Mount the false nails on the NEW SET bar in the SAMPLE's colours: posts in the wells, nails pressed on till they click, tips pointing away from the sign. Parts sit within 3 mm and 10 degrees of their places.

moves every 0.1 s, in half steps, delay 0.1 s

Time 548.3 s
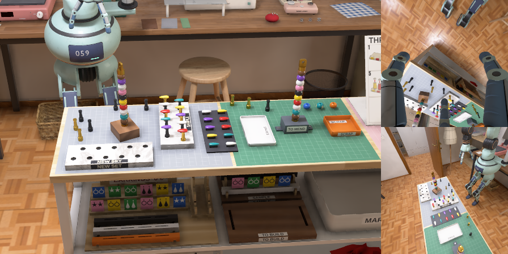C532 R415677706501600499597499525142t500418647i571541647m429541647e390571777

hold
R500494500
R500478498e500480500
R500464498e501460496
R501464496e503452494
R500478498e503464494
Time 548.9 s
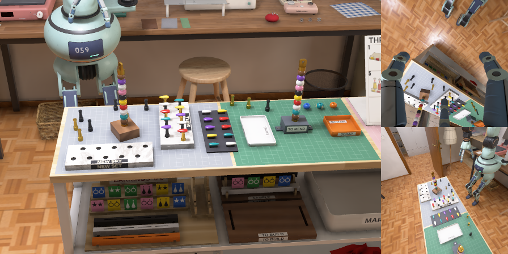C532 R415670706501600499597499525142t500418647i571541647m429541647e390564777

R499492504e501484496
hold
R499500504
hold
hold
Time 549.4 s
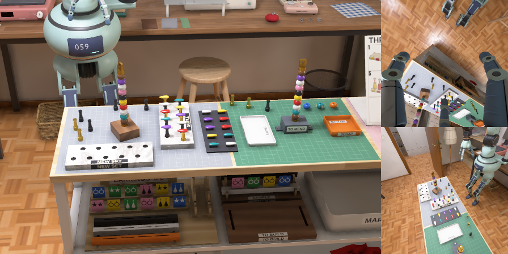C532 R415669706501600499597499525142t500418647i571541647m429541647e390562776

Rt500505500i495497500m505497500
Rt500512500i490494500m510494500
Ri490494500m510494500
Rt500509499i491495499m509495499
Rt500506500i491495500m509495500
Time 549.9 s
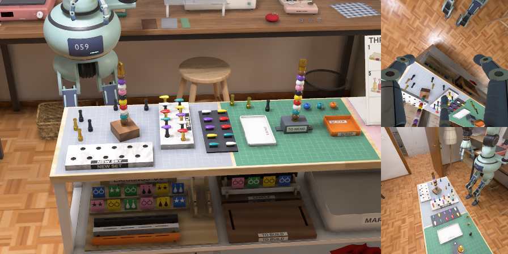C532 R415669706501600499597499525122t500431647i559534647m441534647e390562776

Rt500506500i490495500m510495500
Rt500506500i490494500m510494500
Rt500507500i490494500m510494500
Rt500508500i490494500m510494500
Rt500508500i490494500m510494500
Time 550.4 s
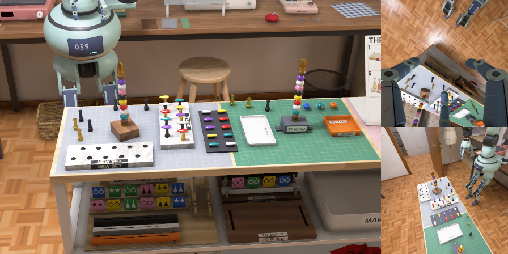C532 R415669706501600499597499525092t500441647i545526647m455526647e390562776

Rt500508500i490494500m510494500
Rt500508500i490494500m510494500
Rt500509500i489494500m511494500
Rt500511500i489494500m511494500
Rt500512500i489494500m511494500
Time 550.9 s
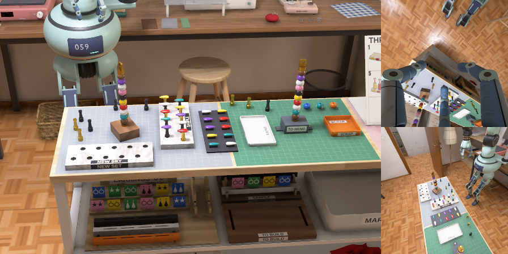C532 R415669706501600499597499525060t500455647i530517647m470517647e390562776

Rt500512500i495497500m505497500
Rt500512500i495497500m505497500
Rt500512500i496498500m504498500
Rt500504499i493496498m507496498
Rt500516493i478487488m522487488
